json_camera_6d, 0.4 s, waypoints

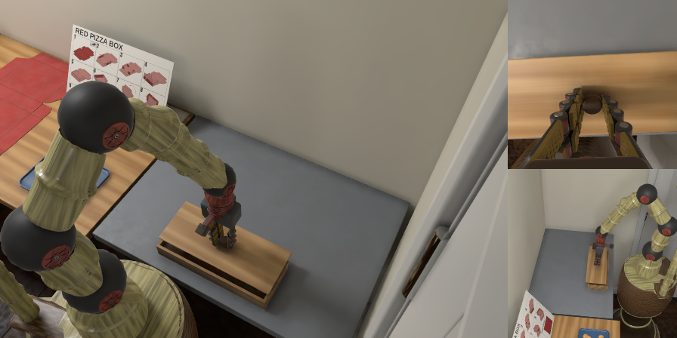R -81 193 1327, 0 61 79, 87 39 -30, 28. Base. Camera 1253, 0 -63 -78
{"arm": {"position": [-0.081, 0.193, 1.327], "rotation": [0.486, -0.693, 0.532, 0.874, 0.385, -0.297], "gripper": 0.028}, "base": [0.000, 0.000, 0.000]}

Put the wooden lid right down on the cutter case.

{"arm": {"position": [-0.086, 0.199, 1.324], "rotation": [0.486, -0.693, 0.532, 0.874, 0.385, -0.297], "gripper": 0.021}, "base": [0.000, 0.000, 0.000]}
